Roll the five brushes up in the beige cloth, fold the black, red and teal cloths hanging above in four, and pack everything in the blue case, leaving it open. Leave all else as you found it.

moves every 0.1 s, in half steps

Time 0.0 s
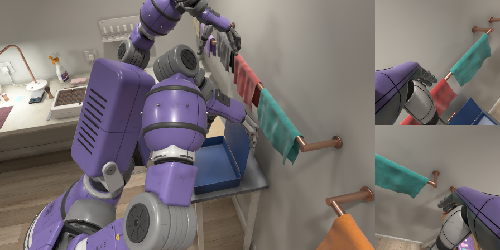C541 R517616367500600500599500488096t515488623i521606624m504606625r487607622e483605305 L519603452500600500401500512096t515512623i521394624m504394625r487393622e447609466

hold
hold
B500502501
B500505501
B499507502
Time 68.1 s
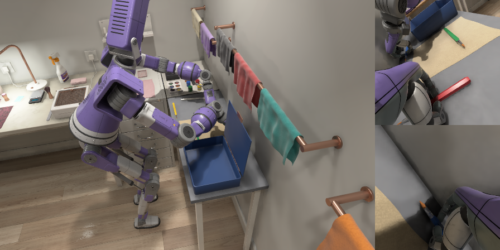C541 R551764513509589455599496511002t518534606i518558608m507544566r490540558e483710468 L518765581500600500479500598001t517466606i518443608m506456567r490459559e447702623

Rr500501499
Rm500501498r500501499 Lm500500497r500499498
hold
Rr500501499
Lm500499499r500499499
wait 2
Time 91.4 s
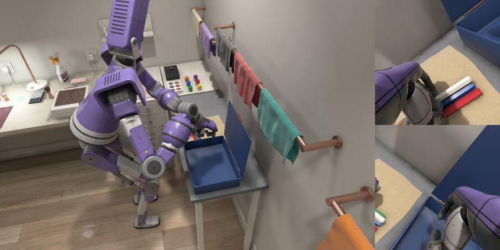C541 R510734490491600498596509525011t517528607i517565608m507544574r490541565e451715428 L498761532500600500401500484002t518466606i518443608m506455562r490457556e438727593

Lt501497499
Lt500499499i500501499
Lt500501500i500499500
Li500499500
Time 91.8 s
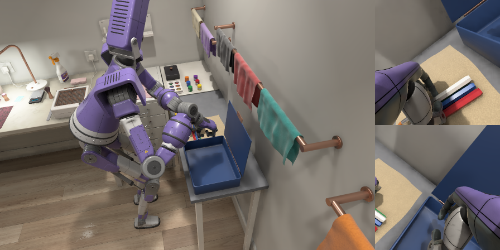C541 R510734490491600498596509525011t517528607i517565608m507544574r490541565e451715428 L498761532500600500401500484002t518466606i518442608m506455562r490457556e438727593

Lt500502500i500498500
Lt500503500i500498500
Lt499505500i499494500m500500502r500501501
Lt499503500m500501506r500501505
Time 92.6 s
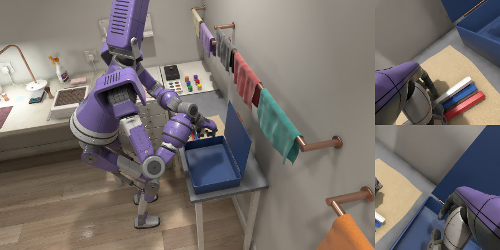C541 R510734490491600498596509525011t517528607i517565608m507544574r490541565e451715428 L498761532500600500401500484010t517471606i517435608m506457572r490460564e438727593

hold
hold
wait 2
L500498500t500501500i500499499
L500494500
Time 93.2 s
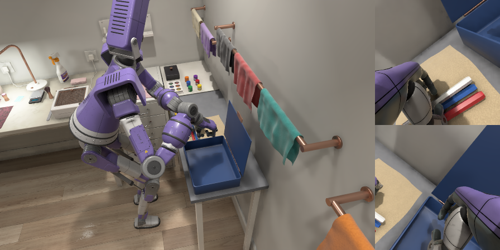C541 R510734490491600498596509525011t517528607i517565608m507544574r490541565e451715428 L498761532500600500401500484011t517472606i517434608m506456574r490460566e438727593

L500488500t500501500
L499484502
L499478504
L497476508
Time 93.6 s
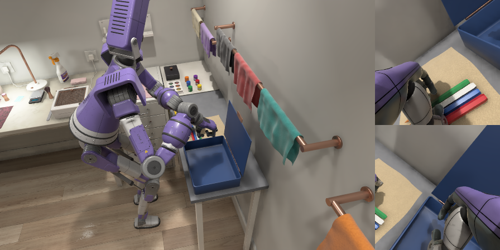C541 R510734490491600498596509525011t517528607i517565608m507544574r490541565e451715428 L498758532500600500401500484012t517472606i517434607m506456574r490460566e438727593

L492478516499500502500
L485482529499500504500
L477488547500500506500e486490544
L471492558500500506500e478486556
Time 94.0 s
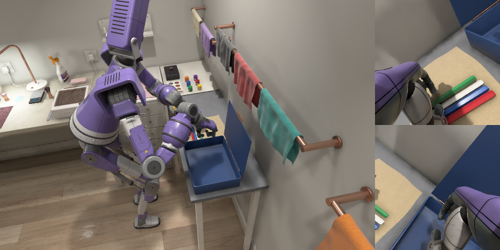C541 R510734490491600498596509525011t517528607i517565608m507544574r490541565e451715428 L495754538498600499401498484012t517472606i517434607m506456574r490460566e437726599

L467494567500500506500e467482562
L466494571499500508500e460478564
L463496572499500508500e457474565
L464496570499500508500e457470565
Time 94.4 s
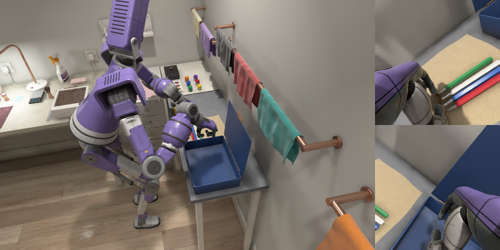C541 R510734490492600498596509525011t517528607i517565608m507544574r490541565e451715428 L488753552493600499402493484012t517472606i517434607m506456574r490460566e429722612

L464496570499500508500e455464565
L465496568499500508500e454458564
L467500562e453456560
L466504558
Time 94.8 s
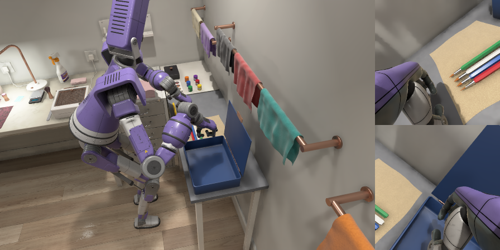C541 R510734490491600498596509525011t517528607i517565608m507544574r490541565e451715428 L481752566489599498402489484012t517472606i517434607m506456574r490460566e420713625

L465508551501498498500
L467510545499498496500
L466514541500498494500
L465514538501500492500
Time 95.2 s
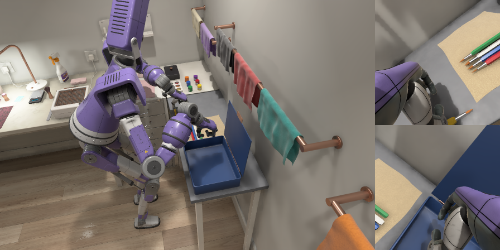C541 R510734490491600498596509525011t517528607i517565608m507544574r490541565e451715428 L474754576491600498402491483012t517472606i517434607m506456574r490460566e409704634

L466516536503500491500
L468516535503500491500
L470514532501500492500
L473510527500498494500
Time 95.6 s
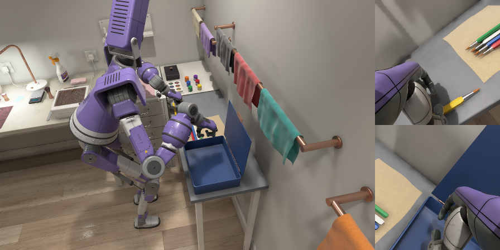C541 R510734490491600498596509525011t517528607i517565608m507544574r490541565e451715428 L468757583498600500401498483012t517472606i517434607m506456574r490460566e401694640

L483508517
L490506511501500498500
L495504507501500498500
hold
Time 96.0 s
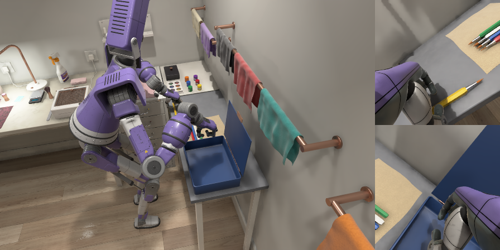C541 R510734490491600498596509525011t517528607i517565608m507544574r490541565e451715428 L465758586500600500402500483012t517472606i517434607m506456574r490460566e399690641

L500500500
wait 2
L500502500
L500504500
L500508500
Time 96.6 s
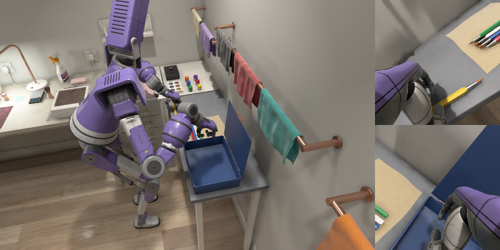C541 R510734490492600498596509525011t517528607i517565608m507544574r490541565e451715428 L465759586500600500402500482012t517472606i517434607m506456574r490460566e399690641

L500510500500502500500
L500512500
L500514500
L500514500
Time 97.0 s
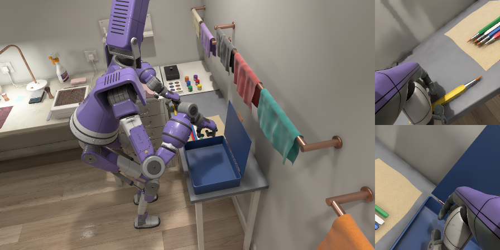C541 R510734490492600498596509525011t517528607i517565608m507544574r490541565e451715428 L465761586500600500401500483012t517472606i517434607m506456574r490460566e398691641

L502514501
L500514500500502500500
L500512500
L500510500
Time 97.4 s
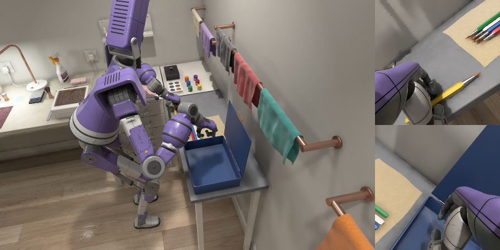C541 R510734490491600498596509525011t517528607i517565608m507544574r490541565e451715428 L465764586500600500401500484012t517472606i517434607m506456574r490460566e398692640

hold
hold
hold
Lt500495500i500504500
hold
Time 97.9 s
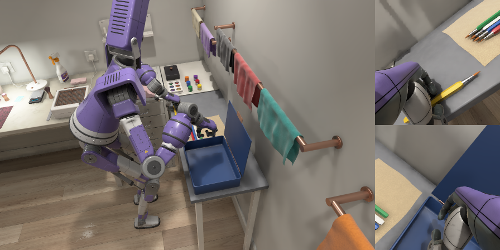C541 R510734490491600498596509525011t517528607i517565608m507544574r490541565e451715428 L465765586500600500401500484011t517471606i517435607m506456574r490460566e398693640

Li500504500
Lt500498500i500505500
hold
Lt500498500i501505500
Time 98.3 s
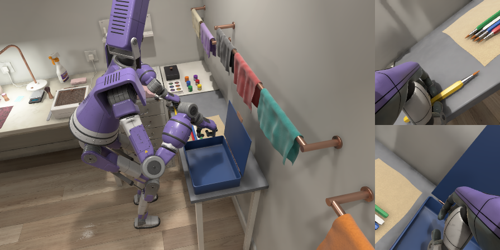C541 R510734490491600498596509525011t517528607i517565608m507544574r490541565e451715428 L465765586500600500401500484004t517467606i518440608m506456574r490460566e398693640

Lt500498500i501505500
Lt500501500i500501500
Lt500499498i500502498m500500499r500500499
Lt501496497i501503497m500500497r500500497
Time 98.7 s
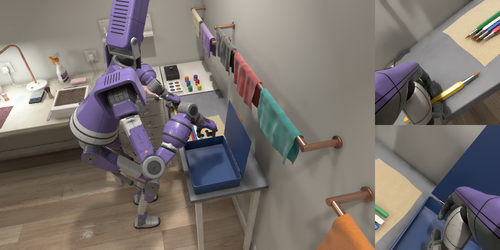C541 R510734490491600498596509525011t517528607i517565608m507544574r490541565e451715428 L465765586500600500401500484003t517468606i518442608m507456574r490460565e398693640

Li501503498
Lt500496499i500504499m500500497r500500497
Li500504499m500500497r500500497
Lm500500497
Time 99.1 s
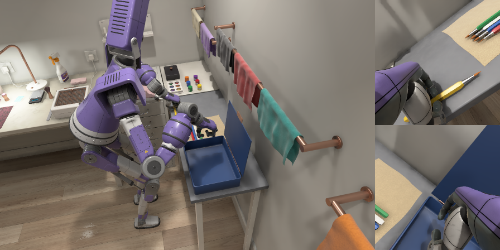C541 R510734490491600498596509525011t517528607i517565608m507544574r490541565e451715428 L465765586500600500401500484002t518466606i518443607m507456570r490460561e398693640

Lt501496498i501504498m500500497r500499497
hold
Lm500500497r500499497
hold
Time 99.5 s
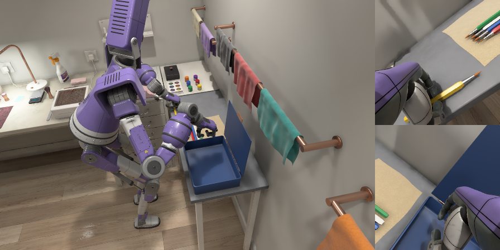C541 R510734490491600498596509525011t517528607i517565608m507544574r490541565e451715428 L465765586500600500401500484001t518466606i519443607m507456566r490459558e398693640

Lm500500497r500499498
hold
hold
Lm500499499r500499499
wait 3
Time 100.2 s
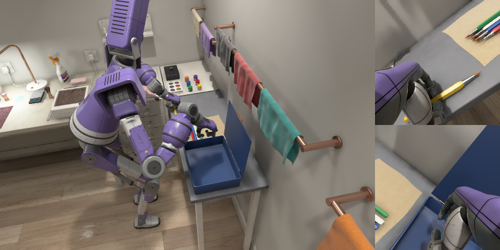C541 R510734490491600498596509525011t517528607i517565608m507544574r490541565e451715428 L465765586500600500401500484002t518466606i519443607m507455563r490457555e398693640

L500496500
L501492498
L503488499
L504484495
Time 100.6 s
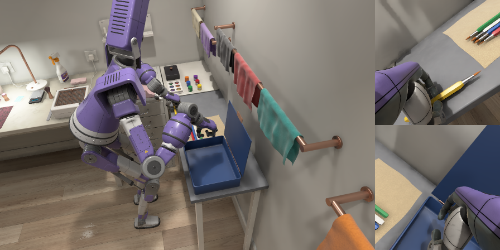C541 R510734490491600498596509525011t517528607i517565608m507544574r490541565e451715428 L466763585500600500401500484002t518466606i519443607m507455563r490457555e398692640

L507482492
L514480484499500502500
L524478475499500504500e526528488
L531478467501500504500
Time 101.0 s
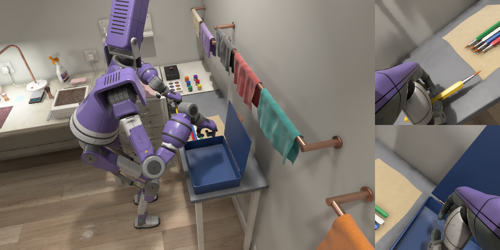C541 R510734490492600498596509525011t517528607i517565608m507544574r490541565e451715428 L468759582499600499401499484002t518466606i519443607m507455563r490457555e400695639

L536480460500500506500
L537480456
L540480455499500504500
L538482452501500504500
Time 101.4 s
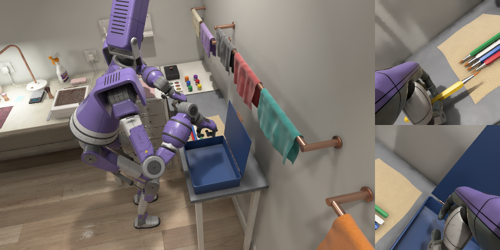C541 R510734490492600498596509525011t517528607i517565608m507544574r490541565e451715428 L477755573495600499401495484002t518466606i519443607m507455563r490457555e409706632

L539486450
L536490447500500500500
L532496446e548540449
L532498439499500496500e549538446
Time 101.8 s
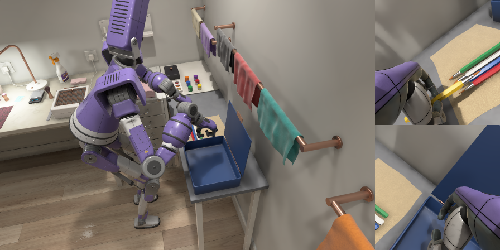C541 R510734490492600498596509525011t517528607i517565608m507544574r490541565e451715428 L484753562495600499401494484002t518466606i519443607m507455563r490457555e419717621

L534500442502500494500
L532500441
L532500441499500496500
L531500443499500496500
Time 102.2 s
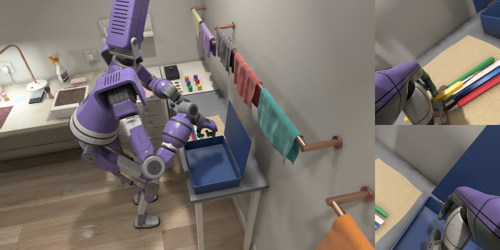C541 R510734490492600498596509525011t517528607i517565608m507544574r490541565e451715428 L490753549498600500401498484002t518466606i519443607m507455563r490457555e428723610

L528502446499500496500
L523506453501500496500
L516512461e520508467
L511514470e514504478
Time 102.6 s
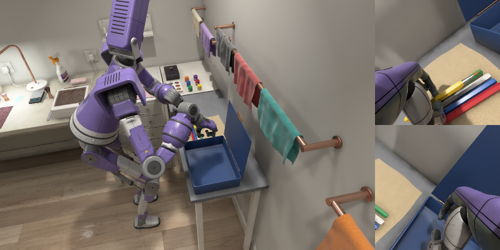C541 R510734490492600498596509525011t517528607i517565608m507544574r490541565e451715428 L495755540500600501401500484002t518466606i519443607m507455563r490457555e433726600

L506514477
L504510484
L501506492
L501504496498500499500
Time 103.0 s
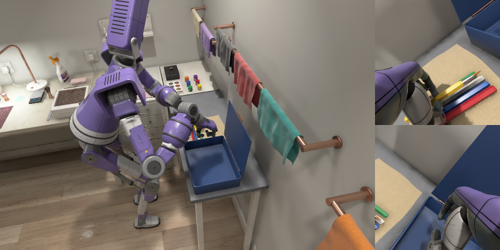C541 R510734490491600498596509525011t517528607i517565608m507544574r490541565e451715428 L495757537500600500401500484002t518466606i519443607m507455563r490457555e435727597

hold
L500500500
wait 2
L500502500
L500506500
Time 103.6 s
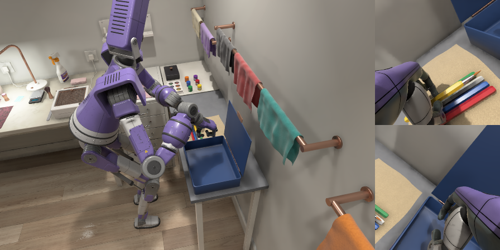C541 R510734490491600498596509525011t517528607i517565608m507544574r490541565e451715428 L496757537500600500401500484002t518466606i519443607m507455563r490457555e434727597

L498510499
L498514499500502500500
L498516499
L498514499
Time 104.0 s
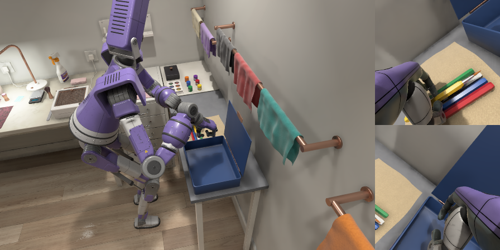C541 R510734490491600498596509525011t517528607i517565608m507544574r490541565e451715428 L495760537500600500401500484002t518466606i519443607m507455563r490457555e433727598

L498510499
L498508499
hold
L500502500
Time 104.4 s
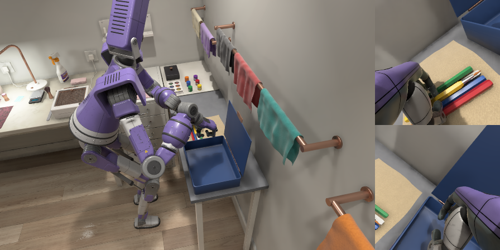C541 R510734490491600498596509525011t517528607i517565608m507544574r490541565e451715428 L495761537500600500401500484002t518466606i519443607m507455563r490457555e432728598

hold
hold
Lt500498500i500503499
Lt501500500i500501500
Lt500501500i500499500
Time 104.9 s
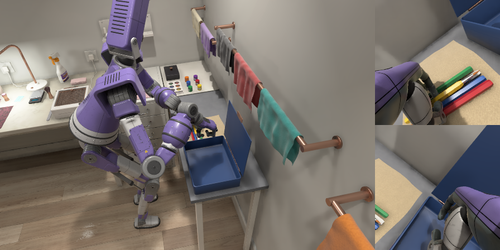C541 R510734490491600498596509525011t517528607i517565608m507544574r490541565e451715428 L495761537500600500401500484003t518467607i518442608m507455563r490457555e432728598

Lt500502500i500498500
Lt500503499i500498499
Lt500503499i500497499
Lt499503500i499495500m500501504r500502504
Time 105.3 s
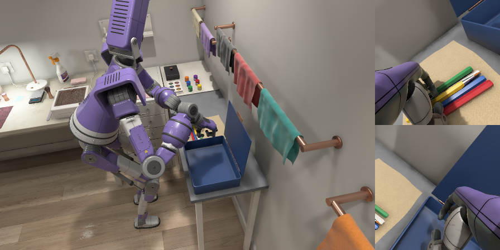C541 R510734490491600498596509525011t517528607i517565608m507544574r490541565e451715428 L495761537500600500401500484008t518470606i518439607m507455563r490457555e432728598

Lm500501506r500503506
Lm500500506r500503507
Li500499500m500500506r500501506
Lm500500505r500500504
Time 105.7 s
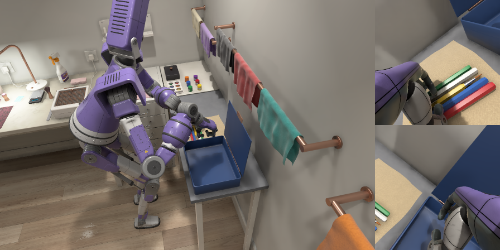C541 R510734490491600498596509525011t517528607i517565608m507544574r490541565e451715428 L495761537500600500401500484010t517471606i518435608m507456571r490460564e432728598

Lm500500504
Lr500500501
Lr500500501
hold
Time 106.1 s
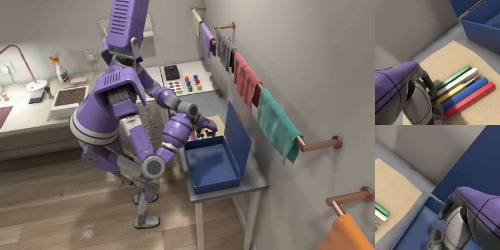C541 R510734490491600498596509525011t517528607i517565608m507544574r490541565e451715428 L495761537500600500401500484011t517471606i518435608m507456574r490460566e432728598

hold
L500498500
L500494500
L500486500
L500482500
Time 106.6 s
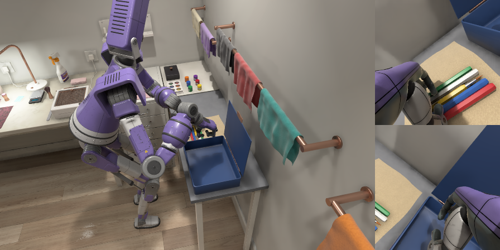C541 R510734490491600498596509525011t517528607i517565608m507544574r490541565e451715428 L495759537500600500401500484011t517471606i518435608m507456574r490460566e433728598

L500480500
L502480501
L502484501
L500490500
